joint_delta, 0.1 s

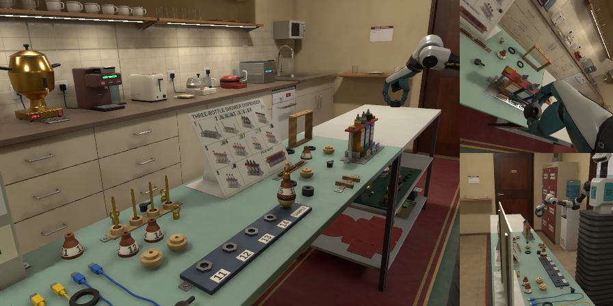R joints -1 50 115 26 -76 25, 437 -459 247, -3 -19 -98, 99 -17 1, 29, tips 15 24 124, 23 68 126, 5 68 125, -10 43 56, -22 42 51. Torso joints 459. Base. Camera 117 958 459, 60 -74 -29, -78 -62 -3

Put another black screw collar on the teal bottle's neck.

R510496489506504483485t502521494i499488497m501489496r500500500l500500500 B500500500
